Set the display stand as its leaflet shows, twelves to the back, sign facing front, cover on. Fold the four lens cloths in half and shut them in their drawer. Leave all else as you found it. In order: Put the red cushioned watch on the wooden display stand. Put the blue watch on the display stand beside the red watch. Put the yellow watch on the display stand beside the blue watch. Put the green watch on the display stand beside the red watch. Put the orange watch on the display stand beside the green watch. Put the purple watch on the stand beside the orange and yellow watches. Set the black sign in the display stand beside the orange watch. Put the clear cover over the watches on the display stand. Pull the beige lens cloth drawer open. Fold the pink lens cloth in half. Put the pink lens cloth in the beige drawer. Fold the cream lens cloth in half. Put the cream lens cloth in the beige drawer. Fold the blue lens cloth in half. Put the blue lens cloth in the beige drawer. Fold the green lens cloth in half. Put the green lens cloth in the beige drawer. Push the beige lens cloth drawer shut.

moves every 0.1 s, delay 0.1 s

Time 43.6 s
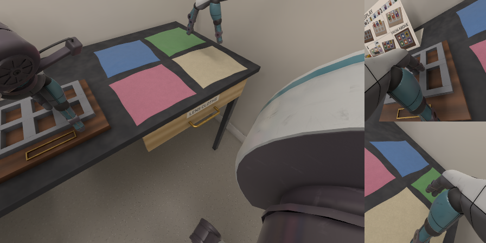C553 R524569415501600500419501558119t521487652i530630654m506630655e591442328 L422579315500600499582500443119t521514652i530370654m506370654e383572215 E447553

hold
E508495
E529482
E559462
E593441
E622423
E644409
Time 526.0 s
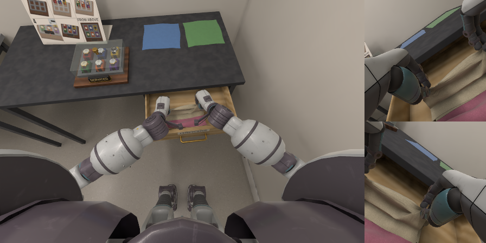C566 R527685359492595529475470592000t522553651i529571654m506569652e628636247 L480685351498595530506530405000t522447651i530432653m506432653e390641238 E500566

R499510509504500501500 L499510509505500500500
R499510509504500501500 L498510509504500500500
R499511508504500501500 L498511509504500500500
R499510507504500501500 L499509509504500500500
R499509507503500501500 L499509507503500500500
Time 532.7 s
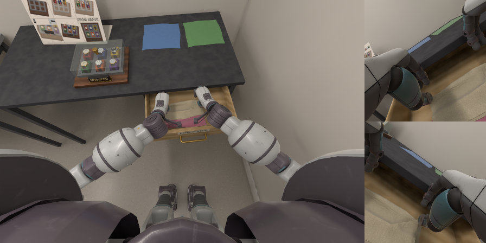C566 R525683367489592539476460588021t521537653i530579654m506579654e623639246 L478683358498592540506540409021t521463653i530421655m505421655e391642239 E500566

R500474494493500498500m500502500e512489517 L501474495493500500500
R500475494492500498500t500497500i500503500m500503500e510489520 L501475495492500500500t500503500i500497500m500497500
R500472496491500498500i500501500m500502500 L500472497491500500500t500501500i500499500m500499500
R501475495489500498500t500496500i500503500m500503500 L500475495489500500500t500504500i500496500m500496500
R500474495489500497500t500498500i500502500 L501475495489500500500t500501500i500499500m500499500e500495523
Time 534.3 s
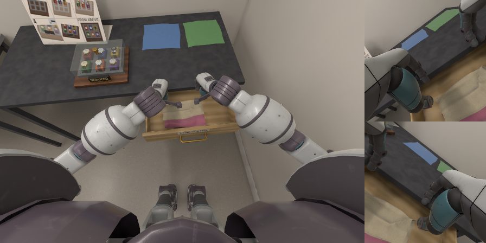C566 R526660362496599514474486595034t521530653i530585654m506586654e629630266 L479661354499599514506514401035t521469653i530415655m505414655e389638254 E500566

R487493539502501500500t500501500i500499500m500499500 L485493540501501500500i500501500
R484491546503501501500t501504500 L482491547t500499500e495488525
R483492547503501501500t500501500 L482492548501501500500m500501500e495487526
R484494546503501501500t500502500i500499500 L483493549t501498500i500502500e497488525
R484496545503501501500t500505499i500497499m500498499 L483496548502501499500t501494499i500504499m500503499e499490522
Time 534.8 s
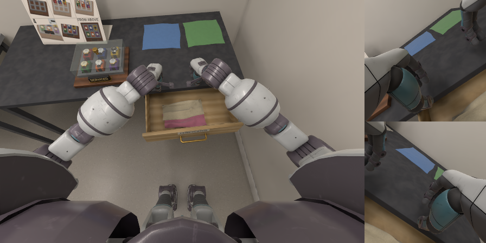C566 R518657383495598518475482595031t521533653i530584654m506585654e618632278 L470657375499599515504515401033t521469653i530416655m505415655e388633265 E500566

R484499545503501501500t501500500i500501500m500500501 L483499548t500501500i500501500m500501500
R485501546503501500500t500502500i500499500m500499500e475498529 L483501549502501500500t500501500
R485501546503501500500t500498501i500501501e475495528 L483502549t500501500
R485501546503501501500t499500500e474495527 L483502549t500500501m500501500
R484502545503501501500t500504499i500497499m500497499e472495525 L484502549502501499500t500499500i500502500
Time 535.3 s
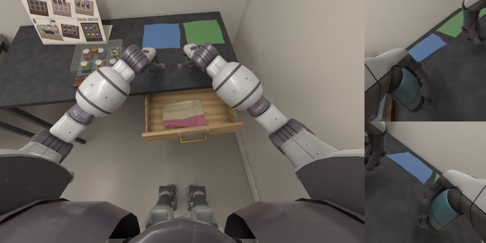C566 R509657407495598521477478595029t522534653i530584655m506583654e604631294 L461657401499599516503516401030t522467653i530417655m505417655e389628277 E500566

R484503545503501501500t500499500i500498500m500499500e471494525 L484502549t500495499i500505499m500503499
R484501546503501501500t500499500e471492526 L484501549t500499500i500501500m500501500
R484501546503501500500t500498501m500500501 L483501549502500500500
R485503545503501500500t500502500i500499500 L484503549t500501501
R484501545504501501500t501506499i500497499m500498500 L484502549502501500500
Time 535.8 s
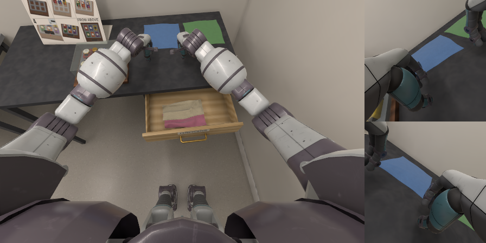C566 R500658431495597525479475594027t521534653i530582655m506582655e589627308 L451658426500598518502518402027t521466653i530419655m505418654e393623290 E500566

R485500546t501500500i500499500m500499500 L484501549t500499500
R484502545503501501500t500499500 L484502548502501500500
R485502544503501500500e467480525 L484502548t500499500i500501500m500501500e516483529
R485504541503501500500e467478524 L485504546502500500500e518482528
R490506535 L489507538502500500500e518486523
